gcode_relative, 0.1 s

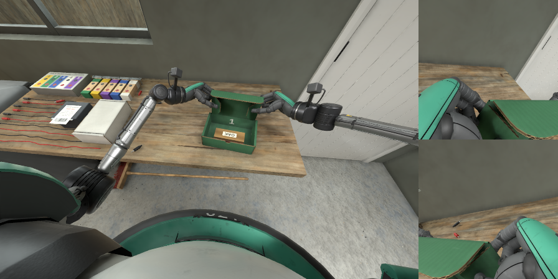R 520 -104 156, 1 87 -49, 100 0 3, 10, tips 15 28 124, 16 64 125, 6 43 71, -10 40 63, -21 39 57. L 536 45 152, -9 -86 -50, -99 12 -3, 15, tips 15 -23 125, 16 -64 126, 6 -43 74, -10 -40 66, -21 -39 60. Base. Head 8 53. Camera 93 11 529, 56 8 -82, 14 -99 -1

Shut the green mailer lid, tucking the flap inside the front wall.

T1 G91 G1 X-5.4 Y-0.2 Z-1.9 A-0.3 B-3.3 C0.0 S0.0
T1 M100 (thumb) 0.0 1.5 -1.0
T1 M100 (index) -0.1 -1.4 -0.7
T1 M100 (middle) 0.3 0.0 -0.9
T2 G91 G1 X-5.1 Y-0.5 Z-1.3 A-0.3 B-3.4 C0.0 S0.0
T2 M100 (thumb) 0.0 -6.9 -2.0
T2 M100 (index) 0.1 6.3 -1.9
T2 M100 (middle) 0.0 0.0 -1.8
T2 M100 (ring) 0.0 -0.5 -2.3
T2 M100 (little) 1.0 0.0 -2.0
